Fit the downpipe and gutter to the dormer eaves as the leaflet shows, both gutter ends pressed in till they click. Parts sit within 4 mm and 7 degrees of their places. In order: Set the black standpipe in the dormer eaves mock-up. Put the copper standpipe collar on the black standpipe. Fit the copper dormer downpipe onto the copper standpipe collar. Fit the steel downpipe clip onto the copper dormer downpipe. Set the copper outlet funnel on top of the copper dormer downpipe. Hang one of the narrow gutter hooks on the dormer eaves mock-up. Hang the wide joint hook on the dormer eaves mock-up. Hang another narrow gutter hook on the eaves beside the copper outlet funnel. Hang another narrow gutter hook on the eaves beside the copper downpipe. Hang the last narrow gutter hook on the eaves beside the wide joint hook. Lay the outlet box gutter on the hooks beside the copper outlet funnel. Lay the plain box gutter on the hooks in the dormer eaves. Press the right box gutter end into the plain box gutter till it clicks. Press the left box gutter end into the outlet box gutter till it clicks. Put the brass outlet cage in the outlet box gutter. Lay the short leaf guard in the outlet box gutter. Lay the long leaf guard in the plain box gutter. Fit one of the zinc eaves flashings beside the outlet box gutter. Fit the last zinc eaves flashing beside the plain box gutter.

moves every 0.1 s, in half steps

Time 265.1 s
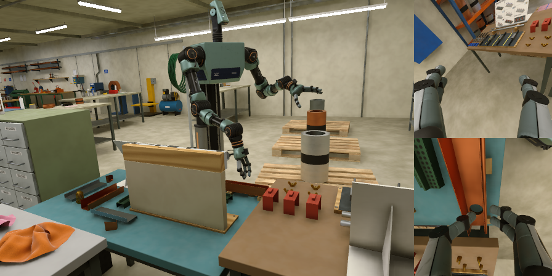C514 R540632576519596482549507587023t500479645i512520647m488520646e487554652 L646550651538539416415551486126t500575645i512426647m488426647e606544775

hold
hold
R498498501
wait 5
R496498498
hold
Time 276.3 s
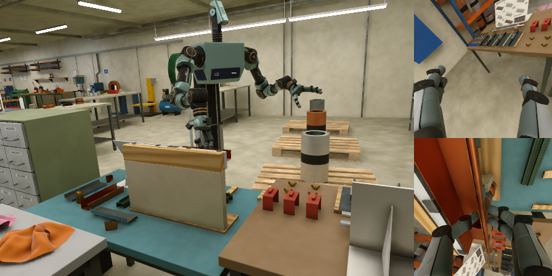C514 R492582526507594468553524581014t500484645i512515646m488516646e462535620 L646549650538539416415552486126t500575645i512426647m488426647e606544775

R498486504t500499500i500501500
R498464507
R498452510t500499500
R498458510
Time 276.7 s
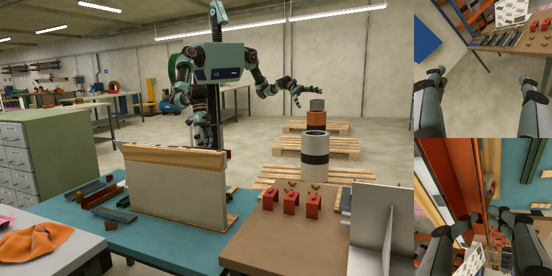C514 R492577526507594467553524581016t500483645i512516646m488517647e460534619 L646549650538539416415552486126t500575645i512426647m488426647e606544775

R498472507
R498486504
hold
hold
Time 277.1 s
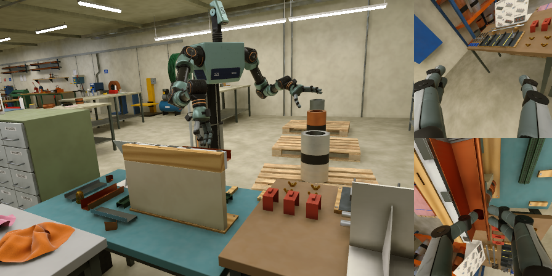C514 R492573527507594468553524581016t500482645i512516646m488516647e459534619 L646550650538539416415552486126t500575645i512426647m488426647e606544775

hold
hold
R499480493496502501500t500497500i500503500m500503499
R498462486493506501500
R499448480490510501500m500503500
